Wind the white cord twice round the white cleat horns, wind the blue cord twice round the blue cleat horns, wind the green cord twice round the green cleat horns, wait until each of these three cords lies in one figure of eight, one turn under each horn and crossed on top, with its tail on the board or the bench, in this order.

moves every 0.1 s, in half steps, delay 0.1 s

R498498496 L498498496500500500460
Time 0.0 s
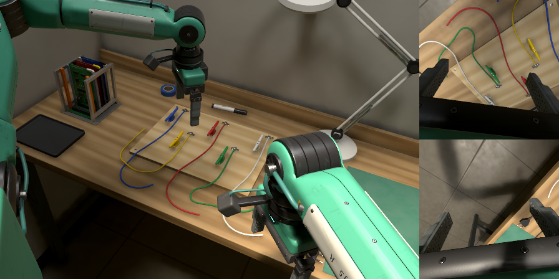C540 R532629334501600500466500594110e556581244 L490632438499600499466501594110e398567427

R525498492 L515498478502500499460
R562498482500502500500 L540496452502500499460
R589500473 L542496450502500499460
R597500472 L521498472502500499477
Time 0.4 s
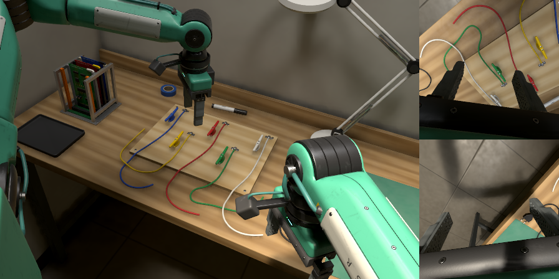C540 R544629331500600500467500594110e558582239 L497632431499600500466499594048e405561426

R594498475500502500500 L501498493499500498500
R589496479
R590498477
R593500473502502499500
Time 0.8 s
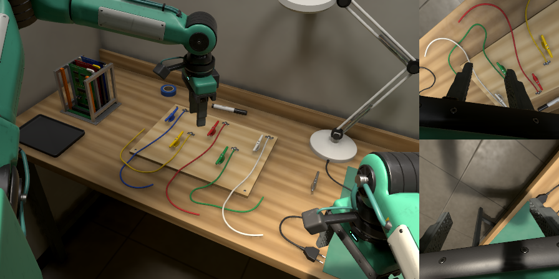C540 R564629327500600500467500594110e559584234 L497633430500600500466500594046e405561426

R571500478
R530498489499502498500
hold
hold
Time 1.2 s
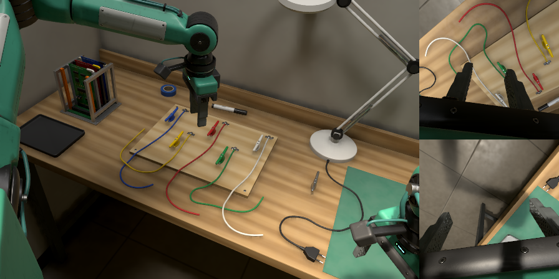C540 R574629324500600500469500595110e559585232 L497632430500600500466500594046e405561426

R497498497
hold
L500496496
R498498494 L498494494
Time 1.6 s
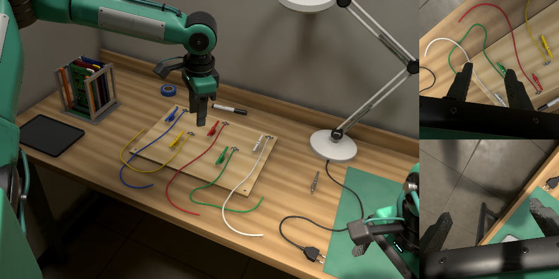C540 R574629324500600500469500595110e559585232 L497632430500600500466500594046e405561426

R498496494
hold
R498498496
hold
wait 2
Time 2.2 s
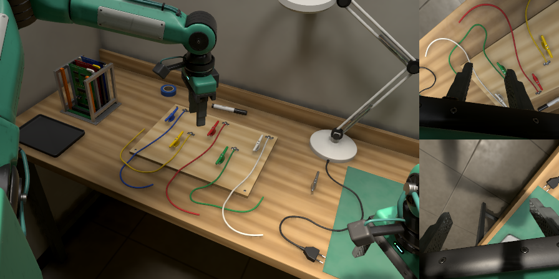C540 R573629324500600500469500595110e559584232 L497632430500600500466500594046e405561426

L496498500
L491500504500498500500
L486502508499496498500
L483502512499496498500e487506501
L480504515499496498500e487504499
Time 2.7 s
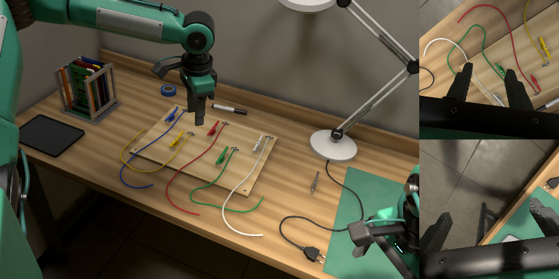C540 R573629324500600500469500595110e560584232 L495633431501600499464501593046e402563427

L477508517498494496500e480510500
L473512518497494497500e479518502
L471516519497494497500e477522503
L470520517497492497500e476528504
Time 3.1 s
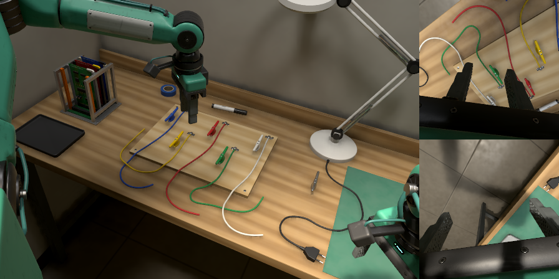C540 R573629324500600500469500595110e559585232 L490635436503600497460504592046e396567427

L470524515495494498500e474532505
L471528513494494496500e476534504
L473534509494494496500e476540504
L477538503492496497500e476548506
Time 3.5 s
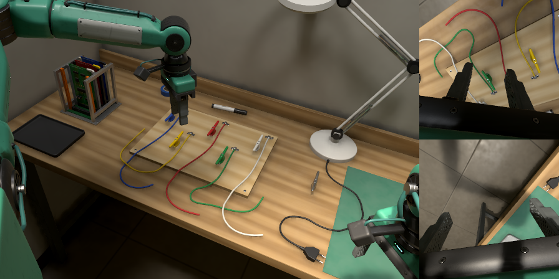C540 R573629324500600500469500595110e560585232 L485642439506600493456509589046e389576428

L482544499490498496500e486554508
L487548495490500496500e486560508
L495550487490502496500e493568509
L502552480490502496500e502570510
